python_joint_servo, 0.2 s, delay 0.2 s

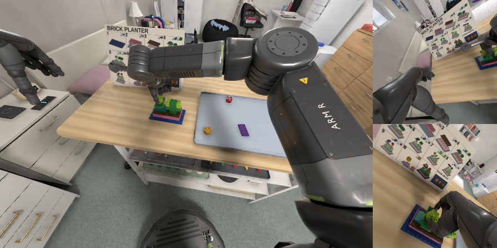R joints 118 7 -107 79 73 -82 96, 611 3 97, 1 0 -100, 93 -38 1, 14, tips 16 26 124, 15 66 125, 6 45 63, -10 43 56, -22 41 51. L joints 98 50 -43 109 71 -111 46, 496 260 263, 0 -1 -100, -100 0 0, 96, tips 15 12 123, 21 -106 124, 4 -106 125, -13 -107 122, -28 -104 102. Torso joints 172. Base. Head -11 40. Camera 165 -15 447, 62 -15 -77, -20 -98 4
right.servo_j([2.067, 0.120, -1.864, 1.380, 1.270, -1.423, 1.679])
right.gripper.move(0.014)
right.move_thumb(0.016, 0.026, 0.124)
right.move_index(0.015, 0.066, 0.125)
right.move_middle(0.006, 0.045, 0.063)
right.move_ring(-0.010, 0.043, 0.056)
right.move_little(-0.022, 0.041, 0.051)
left.servo_j([1.716, 0.874, -0.751, 1.911, 1.244, -1.937, 0.804])
left.gripper.move(0.096)
left.move_thumb(0.015, 0.012, 0.123)
left.move_index(0.021, -0.106, 0.124)
left.move_middle(0.004, -0.106, 0.125)
left.move_ring(-0.013, -0.107, 0.122)
left.move_little(-0.028, -0.104, 0.102)
torso.move(0.172)
base.move(0.000, 0.000, 0.000)
head.move(-0.201, 0.701)

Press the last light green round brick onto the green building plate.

right.servo_j([2.064, 0.110, -1.896, 1.374, 1.280, -1.396, 1.688])
right.gripper.move(0.000)
right.move_thumb(0.020, 0.062, 0.108)
right.move_index(0.022, 0.031, 0.109)
right.move_middle(0.006, 0.044, 0.064)
right.move_ring(-0.010, 0.043, 0.055)
right.move_little(-0.021, 0.041, 0.051)
left.servo_j([1.714, 0.872, -0.753, 1.905, 1.241, -1.933, 0.799])
head.move(-0.198, 0.701)
